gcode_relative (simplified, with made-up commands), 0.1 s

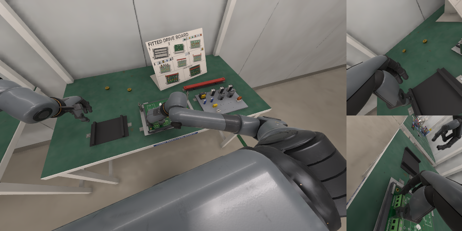R 442 -52 31, 19 -2 -98, 29 96 3, 13, tips 17 26 123, 25 66 125, 6 45 63, -14 43 56. L 527 229 149, 0 0 -100, -100 6 0, 35, tips 17 -21 124, 26 -72 125, 6 -72 125, -13 -40 66. Base. Head -21 56. Camera 116 -26 578, 52 -20 -83, -36 -93 0

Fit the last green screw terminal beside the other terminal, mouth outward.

T1 G91 G1 X0.0 Y0.0 Z0.0 A0.0 B0.0 C0.0 S14.3
